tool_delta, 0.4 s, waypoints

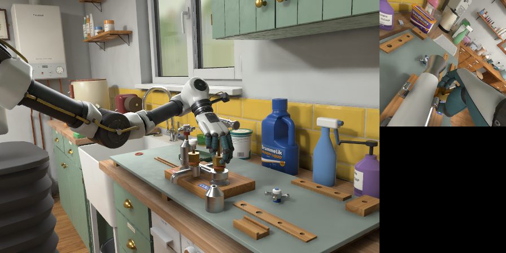R 78 267 940, 0 100 0, 48 0 -87, 39, tips 14 19 124, 24 74 125, 5 73 125, -10 42 56, -22 42 51. Base. Camera 416, -1 18 98, 100 4 0

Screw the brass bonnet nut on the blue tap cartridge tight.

R498500500500500397504t500498500i500501500m501503500r500498506l501498505 B500500500
